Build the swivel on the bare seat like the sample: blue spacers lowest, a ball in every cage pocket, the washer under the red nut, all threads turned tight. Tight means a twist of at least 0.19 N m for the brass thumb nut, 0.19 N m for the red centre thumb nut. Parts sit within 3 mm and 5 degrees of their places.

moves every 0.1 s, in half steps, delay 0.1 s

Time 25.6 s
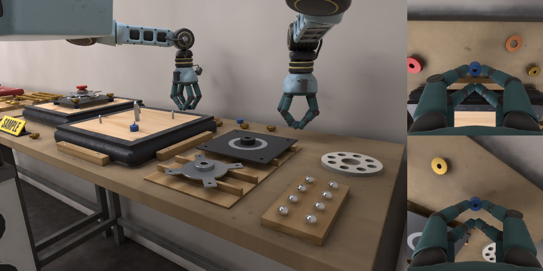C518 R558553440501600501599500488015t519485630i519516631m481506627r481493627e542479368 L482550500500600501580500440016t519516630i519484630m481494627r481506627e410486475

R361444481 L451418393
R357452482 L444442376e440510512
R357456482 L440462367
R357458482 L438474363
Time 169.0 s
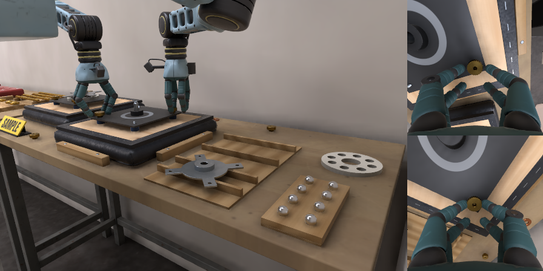C518 R480544459500600500512500599021t518481632i519518632m481515631r481484631e510483389 L422544456500600499418500443034t519525631i519475631m481476631r481524631e368466505

Rt501523487i500467480m500473482r500527483
Rt500528484i500461473m500467476r500533477
Ri500463475m500475482r500525483
Rt500530485i500461474m500475483r500526483
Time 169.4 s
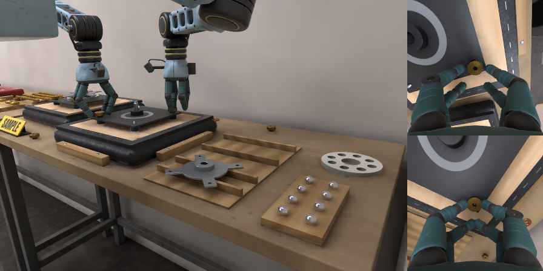C518 R480544459500600500511500599018t518482630i519516630m481504625r481495626e510483389 L422544456500600499418500443034t519525631i519475631m481476631r481524631e368466505

hold
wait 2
R499498496500518500500
R500498493500534500500
R499498491500546500500
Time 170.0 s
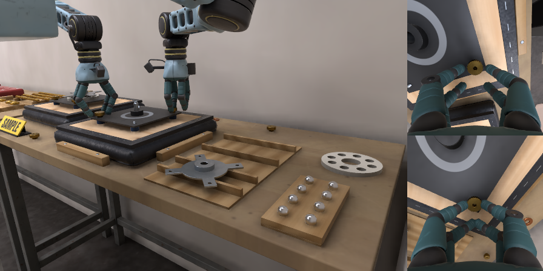C518 R480544459500600500517500599018t518482630i519516631m481505626r481495626e510483389 L422544456500600499418500443034t519525631i519475631m481476631r481524631e368466505

R499498491500546500500
R495498493500534500500
hold
hold
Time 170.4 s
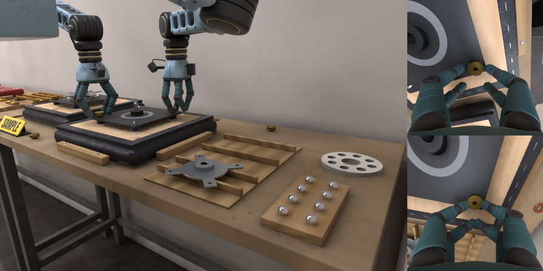C518 R480544457500600500540500592016t517484630i519516631m481505626r481495626e510484388 L422544456500600499418499443034t519525631i519475631m481476631r481524631e368466505

Rt501527486i500460473m500474482r500525482
hold
R494498502500504500500
R490498500500520500500
R487496499503536501500
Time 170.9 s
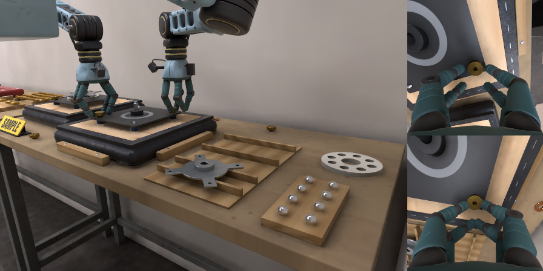C518 R480544457500600500541500591016t517483630i519516631m481505626r481495626e510484388 L422544456500600499418499443034t519525631i519475631m481476631r481524631e368466505

R487496499503532501500
hold
hold
hold
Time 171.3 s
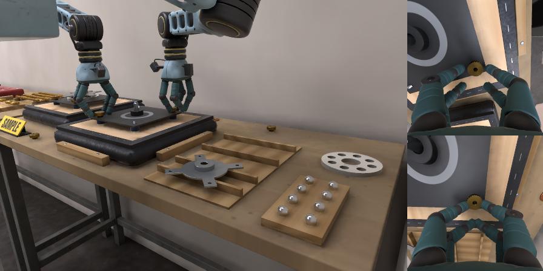C518 R480544457500600501556499583016t516483630i519516631m481505626r481495626e510485387 L422544456500600499418499443034t519525631i519475631m481476631r481524631e368466505

hold
R490498502498514501500t503527486i499460472m500474481
R490498502498524501500i499460472
R490498502498522501500i498460473
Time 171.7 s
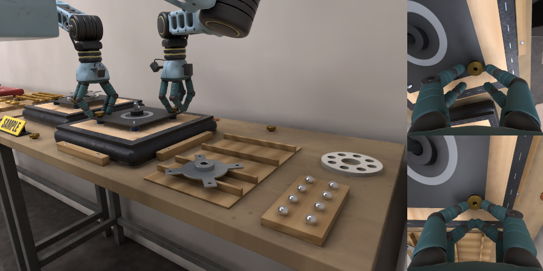C518 R480544456500600500558500582017t516483630i519516631m481505626r481495626e510485387 L422544456500600499418499443034t519525631i519475631m481476631r481524631e367466505

Ri498460472
Ri498460472
Ri498460472
Ri498460472
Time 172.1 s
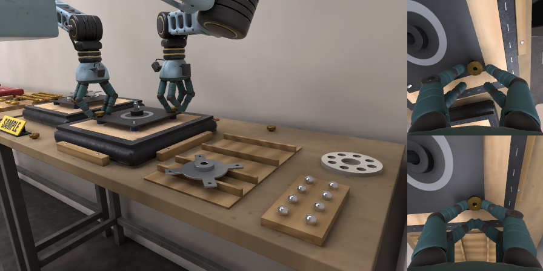C518 R479544456500600499565501576017t518483630i519516631m481505626r481495626e510486387 L422544456500600499418499443034t519525631i519475631m481476631r481524631e368466505

R492498503501504502500i498460472
R491498501503524501500i498460472
R489498498502546499500i498460472
R486498497502560499500i498460472e497504499
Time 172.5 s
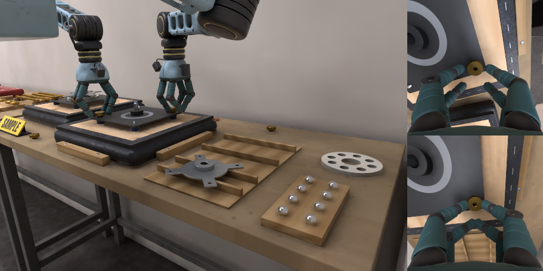C518 R479544456500600500571500570017t518483630i519516631m481505626r481495626e510486387 L422544456500600499418499443034t519525631i519475631m481476631r481524631e368466505

R485498496500566500500i498460472
R487498495500568500500i498460472
R488498496500566500500i498459472
R491498497500546500500i498459471
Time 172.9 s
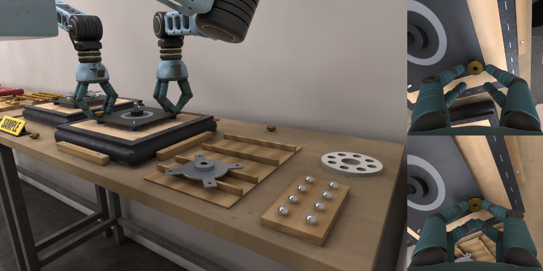C518 R477544456500600500592500538018t517483630i519517631m481505626r481495626e509487386 L422544456500600499418499443034t519525631i519475631m481476631r481524631e368465505

Ri498459471
Rt500524488i498461472
Ri498461472
Rt499524488i498461472
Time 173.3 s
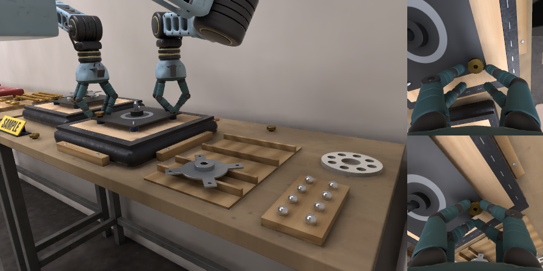C518 R476544456500600500597500524013t519485629i519515630m481505626r481495626e508489386 L422544457500600499418500443034t519525631i519475631m481476631r481524631e368465505

R498498494500504500500i499461472
R497498492500524500500i499461472
R495498489500546500500
R493498490500560500500
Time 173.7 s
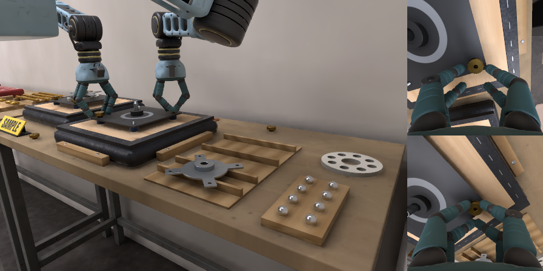C518 R476544456500600500599500516013t518485630i519515630m481505626r481495626e508489386 L422544457500600499418500443034t519525631i519475631m481476631r481524631e368465505

R490498490500566500500
R486498487498566501500t499520488i500468477e496510501
R485498486500566500500 L497498492502502499500
R481498486500564500500t499516491i500470479m500472480r500527481
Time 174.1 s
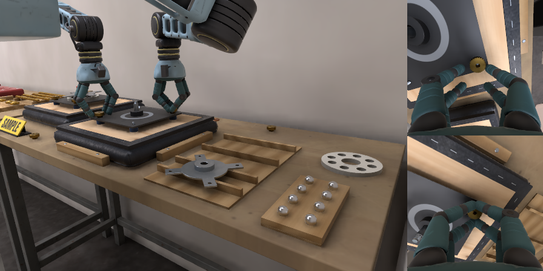C518 R475544457500600500597500474000t519498624i519505627m481505626r481495626e507491386 L422545457500600499418499443034t519525631i519475631m481476631r481524631e368465505

R479500488498560501500t499513493i500472480
R481500486498542501500t499513494m500472481
Ri500472481m500473482r500527482
Rt500511494i500473482m500475483r500525483
